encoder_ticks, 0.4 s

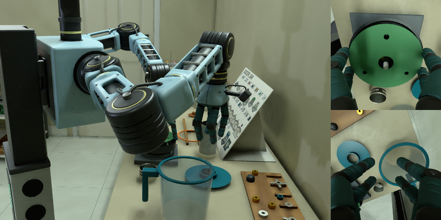R joints 110 105 -88 134 -79 109 0, 290 -391 215, 0 0 -100, -87 -50 0, 34, tips 19 -25 131, 19 25 131, -19 25 131, -19 -25 131. L joints 104 5 -107 108 -82 71 70, 321 -57 85, 0 0 -100, 87 -50 0, 112, tips 18 64 131, 19 -64 131, -19 -65 131, -19 65 130. Torso joints 677. Base. Camera -199 -992 521, 48 82 -31, 87 -50 2
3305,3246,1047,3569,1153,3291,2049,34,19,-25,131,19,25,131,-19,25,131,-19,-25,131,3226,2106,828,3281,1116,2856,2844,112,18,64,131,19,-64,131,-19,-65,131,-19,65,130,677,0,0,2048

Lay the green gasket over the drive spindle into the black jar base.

3305,3246,1047,3569,1153,3291,2049,33,19,-25,131,19,25,131,-19,25,131,-19,-25,131,3218,2108,821,3280,1108,2846,2842,98,18,61,132,19,-60,132,-19,-60,132,-19,61,132,677,0,0,2048
